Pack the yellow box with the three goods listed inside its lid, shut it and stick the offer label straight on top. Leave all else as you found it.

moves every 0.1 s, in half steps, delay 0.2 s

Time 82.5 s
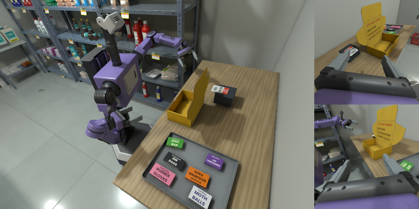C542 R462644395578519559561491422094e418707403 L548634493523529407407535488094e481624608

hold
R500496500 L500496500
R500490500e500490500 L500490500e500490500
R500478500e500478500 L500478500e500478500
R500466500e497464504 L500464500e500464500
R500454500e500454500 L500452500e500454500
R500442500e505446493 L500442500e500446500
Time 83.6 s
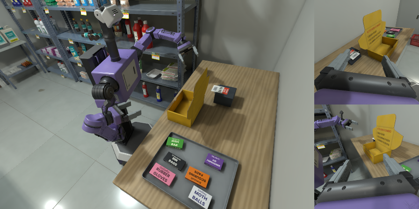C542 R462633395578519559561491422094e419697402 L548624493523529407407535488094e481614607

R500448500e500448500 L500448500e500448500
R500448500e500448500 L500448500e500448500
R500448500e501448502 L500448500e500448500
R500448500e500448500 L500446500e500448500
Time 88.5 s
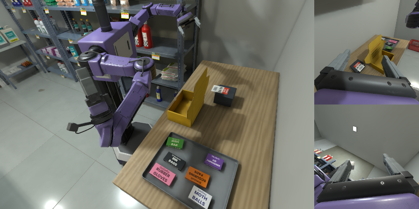C542 R440553349469415543550447432094e482587405 L548580493523529407407535488094e481570608

R509546419509450428500
R519540432503456431500
R527532446500460433500
R531522455496466439500
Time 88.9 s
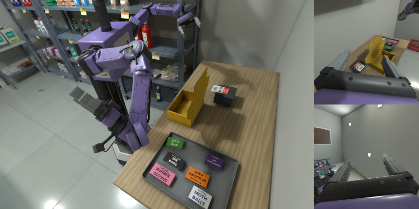C542 R440561334426435520544432442094e478566400 L548580493523529407407535488094e481569608

R532514466496472448500
R528510475496478457500
R522506482497484468500
R514502488497490477500
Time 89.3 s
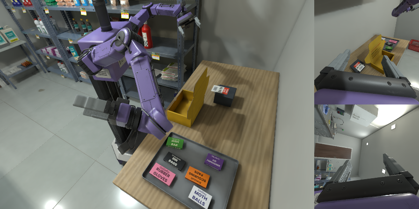C542 R446565326406465504528418451094e472553397 L548580493523529407407535488094e481569608

R508500494
hold
hold
hold
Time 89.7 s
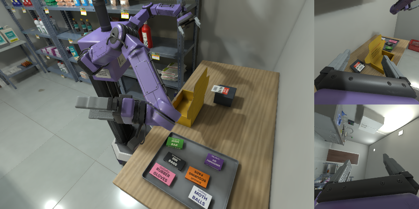C542 R448566324402478499520414453094e469549396 L548580493523529407407535488094e481569608

hold
R504506498502498499500
R509516495504494500500
R519532488509490500500
R529550483512486501500
R541568479517480498500
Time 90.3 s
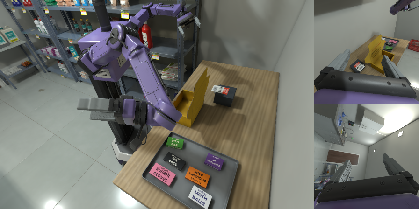C542 R449567324402478497520414452094e469549396 L548580493523529407407535488094e481569608

R550586479521476496500e500522478
R559602479523472493500
R565618483526468489500
R574634487530466485500
